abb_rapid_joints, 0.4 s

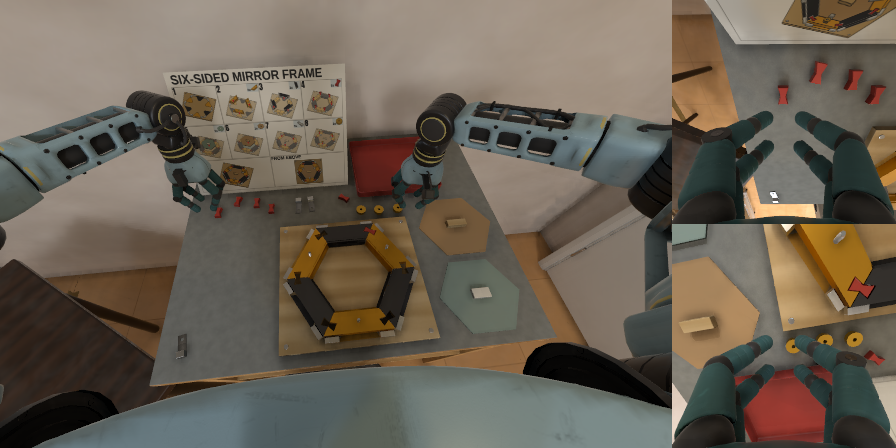R joints 88 48 -103 95 87 -76 -34, 495 -223 80, 0 0 -100, 15 99 0, 22, tips 19 -19 131, 19 19 131, -19 19 131, -19 -19 131. L joints 85 43 -98 74 -87 84 -60, 529 274 81, -14 0 -99, -1 -100 0, 22, tips 19 19 131, 19 -19 131, -19 -19 131, -19 19 131. Torso joints 752. Base. Head -5 58. Camera 123 -6 587, 53 -5 -85, -9 -100 0
T_ROB_R: MoveAbsJ [88.2,48.1,-102.9,95.4,87.4,-75.9,-33.7], vmax, fine, tool0;
T_ROB_R: g_MoveTo 21.8;
T_ROB_R: Set_thumb [18.6,-19.1,131.3];
T_ROB_R: Set_index [18.6,18.9,131.2];
T_ROB_R: Set_middle [-18.6,18.9,130.9];
T_ROB_R: Set_ring [-18.6,-18.8,131.4];
T_ROB_L: MoveAbsJ [84.6,43.3,-97.9,74.2,-86.6,84.4,-59.8], vmax, fine, tool0;
T_ROB_L: g_MoveTo 21.7;
T_ROB_L: Set_thumb [18.5,18.9,131.1];
T_ROB_L: Set_index [18.6,-19.0,131.3];
T_ROB_L: Set_middle [-18.6,-19.2,131.4];
T_ROB_L: Set_ring [-18.6,18.9,131.0];
Set_torso [751.7];
Set_base [0.0,0.0,0.0];
Set_head [-5.1,58.0];

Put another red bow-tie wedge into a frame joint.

T_ROB_R: MoveAbsJ [88.2,48.1,-102.9,95.3,87.4,-75.9,-33.7], vmax, fine, tool0;
T_ROB_R: g_MoveTo 22.3;
T_ROB_R: Set_thumb [18.6,-19.2,131.6];
T_ROB_R: Set_index [18.6,19.5,131.6];
T_ROB_R: Set_middle [-18.6,19.0,130.8];
T_ROB_R: Set_ring [-18.6,-18.8,131.3];
T_ROB_L: MoveAbsJ [81.8,42.3,-98.5,72.3,-87.6,81.5,-60.5], vmax, fine, tool0;
T_ROB_L: Set_index [18.6,-18.7,131.4];
T_ROB_L: Set_middle [-18.6,-19.5,131.5];
T_ROB_L: Set_ring [-18.6,19.0,131.7];
Set_base [0.1,0.1,0.0];
